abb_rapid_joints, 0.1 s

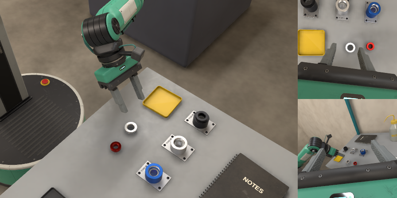R joints 18 40 17 123 -95 60 -5, 570 -324 318, 74 67 -7, 64 -73 -22, 110. L joints 64 10 -62 87 -144 93 55, 700 -19 102, 50 -4 -87, -10 -100 -1, 52. Torso joints 623. Camera 1087 -478 845, -37 51 -77, 78 62 4
T_ROB_R: MoveAbsJ [17.7,39.8,16.6,123.3,-95.3,60.5,-5.3], vmax, fine, tool0;
T_ROB_R: g_MoveTo 110.0;
T_ROB_L: MoveAbsJ [64.3,10.4,-61.9,87.4,-144.0,93.4,54.6], vmax, fine, tool0;
T_ROB_L: g_MoveTo 52.1;
Set_torso [623.5];

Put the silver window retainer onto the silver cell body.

T_ROB_R: MoveAbsJ [17.7,39.8,16.6,123.4,-95.3,60.5,-5.2], vmax, fine, tool0;
T_ROB_L: MoveAbsJ [64.4,8.1,-65.6,82.4,-145.7,90.9,59.9], vmax, fine, tool0;
